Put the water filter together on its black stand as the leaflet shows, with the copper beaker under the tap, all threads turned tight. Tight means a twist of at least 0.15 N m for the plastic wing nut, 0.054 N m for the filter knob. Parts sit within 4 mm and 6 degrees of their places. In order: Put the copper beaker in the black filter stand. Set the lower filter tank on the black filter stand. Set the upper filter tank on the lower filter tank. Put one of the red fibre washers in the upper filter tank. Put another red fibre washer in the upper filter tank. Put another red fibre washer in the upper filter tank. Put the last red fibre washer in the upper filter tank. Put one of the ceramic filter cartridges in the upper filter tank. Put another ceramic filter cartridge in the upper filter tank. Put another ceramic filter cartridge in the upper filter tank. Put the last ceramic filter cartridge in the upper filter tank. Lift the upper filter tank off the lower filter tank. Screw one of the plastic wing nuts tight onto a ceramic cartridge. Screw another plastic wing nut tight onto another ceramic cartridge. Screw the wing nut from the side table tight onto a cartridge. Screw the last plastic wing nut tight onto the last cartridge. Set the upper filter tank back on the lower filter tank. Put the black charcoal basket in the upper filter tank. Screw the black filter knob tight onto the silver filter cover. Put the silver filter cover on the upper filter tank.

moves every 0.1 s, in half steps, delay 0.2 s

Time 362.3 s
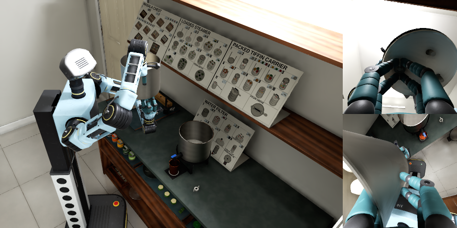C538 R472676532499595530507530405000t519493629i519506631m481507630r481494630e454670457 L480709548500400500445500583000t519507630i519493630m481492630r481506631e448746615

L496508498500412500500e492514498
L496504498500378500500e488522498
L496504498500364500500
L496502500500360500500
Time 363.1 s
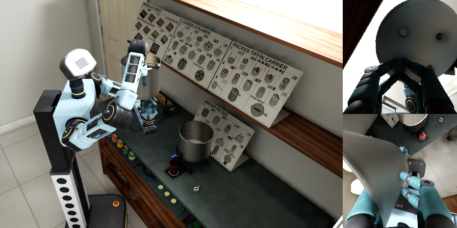C538 R472677532498596530507530405000t519493629i519506631m481507630r481494630e455670458 L480710548500400500401500489000t519507630i519493630m481492630r481506631e445752614

L496504500500360500500e478530489
L496504500500360500500
L496504500500360500500
L498504500500360500500
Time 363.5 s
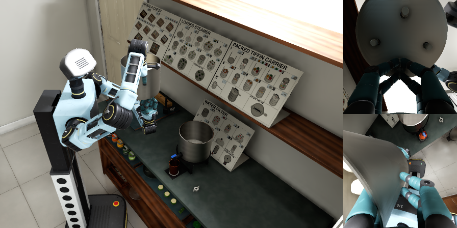C538 R472677532498596530507530405000t519493629i519506631m481507630r481494630e455670457 L480709548500400500439500421000t519507630i519493630m481492630r481506631e441757613

L498504500500360500500e476532485
L498504500500360500500
L498504500500360500500
L498504500500360502500e473532479
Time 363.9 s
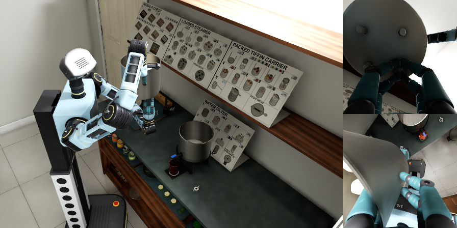C538 R472677532498596530507530405000t519493629i519506631m481507630r481494630e455670457 L480710548500400500515500401000t519507630i519493630m481492630r481506631e437762611

L496502500500360502500
L496502500500360502500
L496502500502360500500
L496504500502360500500e467528467
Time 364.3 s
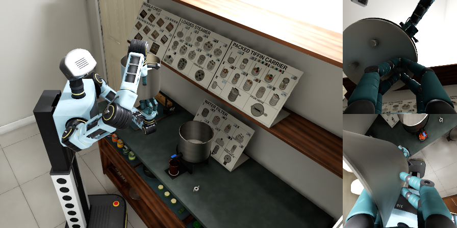C538 R472677532498596530507530405000t519493629i519506631m481507630r481494630e455670458 L480709548500400500582500442000t519507630i519493630m481492630r481506631e433767608

L496504498502360500500
L498504500500360500500
L498504500500360500500e467528457
L498504500500360500500
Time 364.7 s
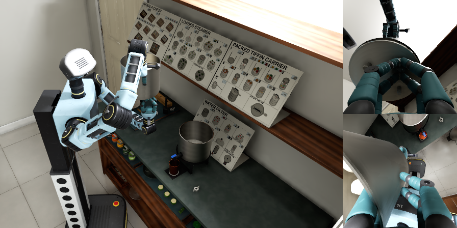C538 R472677532498596530507530405000t519493629i519506631m481507630r481494630e455670457 L480709548500400500598500519000t519507630i519493630m481492630r481506631e427772603

L496504498500360500500
L496502500500360500500e465520447
L496502500500360500500
L498502500500360502500
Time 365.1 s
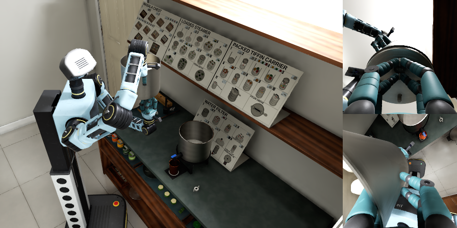C538 R472677532498596530507530405000t519493629i519506631m481507630r481494630e455670458 L480709548499400500554500584000t519507630i519493630m481492630r481506631e421777595

L498504500500366502500e468512443
L498504500500404500500
L498504500500448500500
L498504500
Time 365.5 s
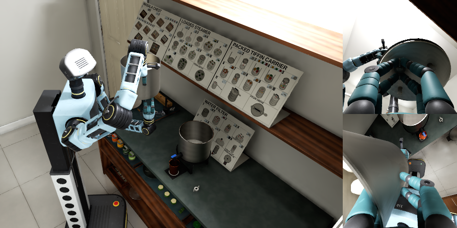C538 R472677532498596529507530405000t519493629i519506631m481507630r481494630e455670458 L480709548500400500479500598000t519507630i519493630m481492630r481506631e415779586

hold
hold
hold
L496496500
L496490500500506500500
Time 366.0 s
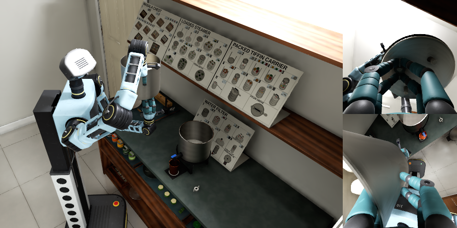C538 R472677532498596529507529405000t519493629i519506631m481507630r481494630e455670458 L480709548500400500466500594000t519507630i519493630m481492630r481506631e414780583

L496490500500546500500
L496494498500594500500
L496496500502630500500e536486559
L496498500502644500500
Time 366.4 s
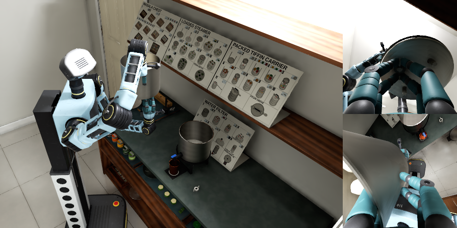C538 R472676532498595530507530405000t519493629i519506631m481507630r481494630e454670457 L480708548500400500478500598000t519507630i519493630m481492630r481506631e414780584

L496498500502646500500
L496498500500646500500e542476557
L496496500500646500500
L496496500500648500500
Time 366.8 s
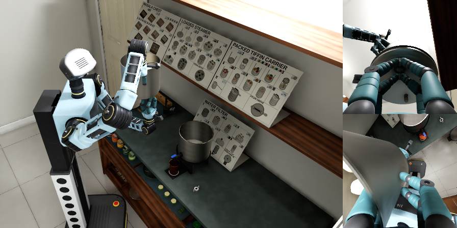C538 R472676532498595530507530405000t519493629i519506630m481507630r481494630e455670457 L480708548500400500557500582000t519507630i519493630m481492630r481506631e420777593

L496496500500648500500
L496498500500648500500e541464541
L496498500500646500500
L496498500500646500500
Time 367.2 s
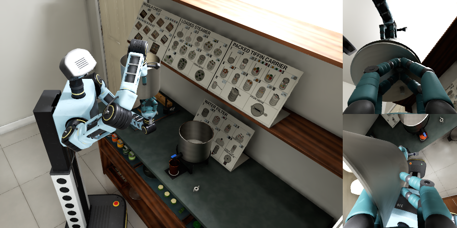C538 R472676532498595530507530405000t519493629i519506630m481507630r481494630e454670457 L480708548500400500600500510000t519507630i519493630m481492630r481506631e426773602

L496498498500646500500
L496498498500648498500e537462525
L496496498500648498500
L496496500500648498500
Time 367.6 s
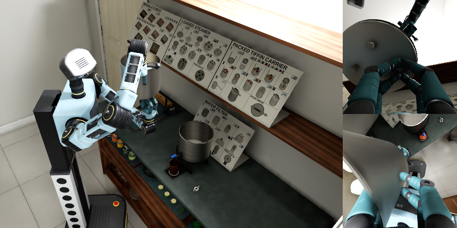C538 R472676532499595530507530405000t519493629i519506631m481507630r481494630e455670457 L480708548501400500572501431000t519507630i519493630m481492630r481506631e432767608

L496496500500648500500
L496498500500648500500e530464515
L496498498500646500500
L496498498500646500500t499488494m500521488
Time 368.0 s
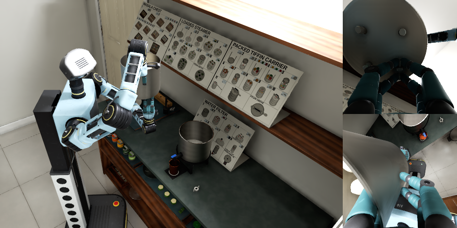C538 R472676532499595530507530405000t519493629i519506631m481507630r481494630e454670457 L480708548500400500494500400000t519507630i519493630m481492630r481506631e437761612

L496498498500646500500e526466507
L496496498500648500500
L496496500500648500500
L496496500500648500500e522468505
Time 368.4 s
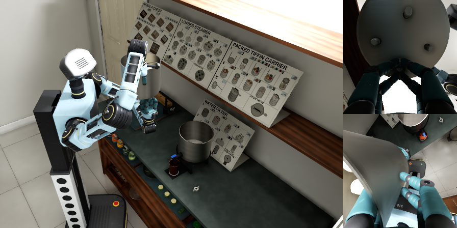C538 R472676532499595530507530405000t519493629i519506631m481507630r481494630e454670457 L480708548500400500421500439000t519507630i519493630m481492630r481506631e442756614

L496498500500648500500
L496498498500648500500
L496498498500648502500e520470501
L496498498500640502500
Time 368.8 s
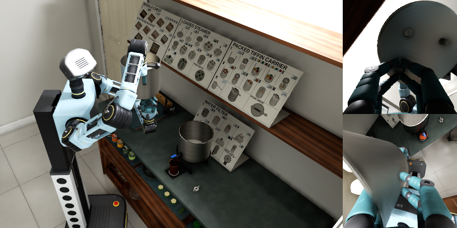C538 R472676532499595530507530405000t519493629i519506631m481507630r481494630e454670457 L480708548500400500402500521000t519507630i519493630m481492630r481506631e445750615

L496498500500600500500
hold
L496496500500518500500
hold
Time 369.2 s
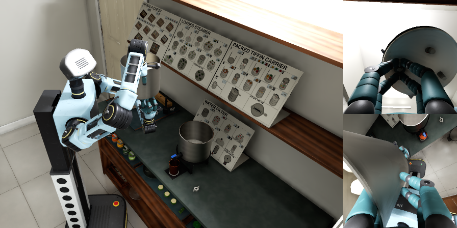C538 R472676532498595530507530405000t519493629i519506631m481507630r481494630e454670457 L480708548500400500441500581000t519507630i519493630m481492630r481506631e448746615

hold
L496498498
hold
L496500498
L496506498
L496512500500492500500
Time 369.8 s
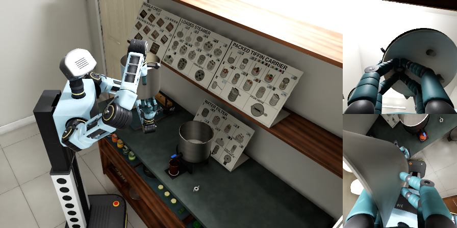C538 R472676532499595530507530405000t519493629i519506631m481507630r481494630e454670457 L480708548500400500444500583000t519507630i519493630m481492630r481506631e448745615

L496512500500454500500
L496508500500410500500e490518496
L496506500500376500500e488522496
L496504500502362500500
